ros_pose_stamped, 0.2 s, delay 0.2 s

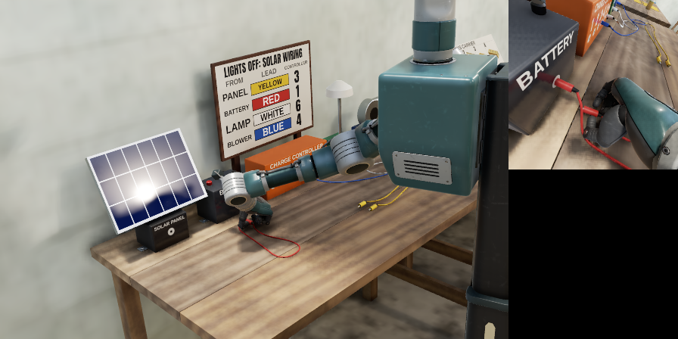R 629 -186 -4, 33 -9 -94, -27 -96 0, 9, tips 17 30 106, 18 63 108, 6 43 74, -10 40 66, -22 39 60. Base. Camera -241 1016 770, 53 -76 -37, -83 -54 -8
pose: {position: {x: 0.6293, y: -0.1862, z: -0.0040}, orientation: {x: 0.975, y: -0.133, z: 0.175, w: 0.023}}
gripper: {position: 0.0087}
thumb: {thumb_x: 0.0173, thumb_y: 0.0297, thumb_z: 0.1061}
index: {index_x: 0.0180, index_y: 0.0633, index_z: 0.1077}
middle: {middle_x: 0.0064, middle_y: 0.0434, middle_z: 0.0741}
ring: {ring_x: -0.0100, ring_y: 0.0399, ring_z: 0.0662}
little: {little_x: -0.0217, little_y: 0.0386, little_z: 0.0596}
base: {forward: 0.0000, left: 0.0000, turn_left: 0.000}

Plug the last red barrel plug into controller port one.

pose: {position: {x: 0.6283, y: -0.1870, z: -0.0059}, orientation: {x: 0.975, y: -0.134, z: 0.174, w: 0.024}}
gripper: {position: 0.0015}
thumb: {thumb_x: 0.0179, thumb_y: 0.0337, thumb_z: 0.1062}
index: {index_x: 0.0187, index_y: 0.0556, index_z: 0.1077}
middle: {middle_x: 0.0064, middle_y: 0.0436, middle_z: 0.0733}
ring: {ring_x: -0.0100, ring_y: 0.0398, ring_z: 0.0662}
little: {little_x: -0.0215, little_y: 0.0386, little_z: 0.0596}
base: {forward: 0.0001, left: 0.0000, turn_left: 0.000}
